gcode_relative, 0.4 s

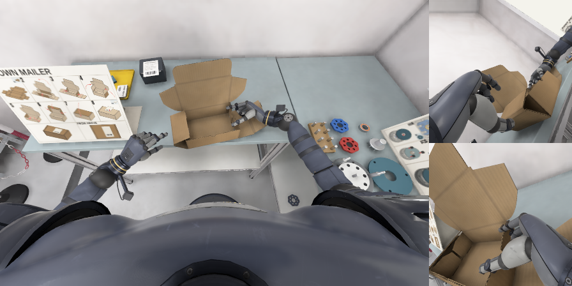R 500 -97 915, -15 93 -33, 98 18 8, 53, tips 26 -1 126, 19 90 128, 6 45 65, -10 42 57, -22 42 52. L 365 183 953, 63 -62 -47, -19 47 -86, 43, tips 15 -7 125, 15 -87 125, 6 -43 74, -10 -40 66, -21 -39 59. Base. Head -2 64. Camera 107 -2 1450, 44 -2 -90, -4 -100 0

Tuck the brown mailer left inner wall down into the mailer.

T1 G91 G1 X-3.0 Y-0.6 Z-1.6 A-0.4 B2.0 C0.4 S53.0
T2 G91 G1 X0.0 Y0.0 Z0.0 A0.0 B0.0 C0.0 S43.1
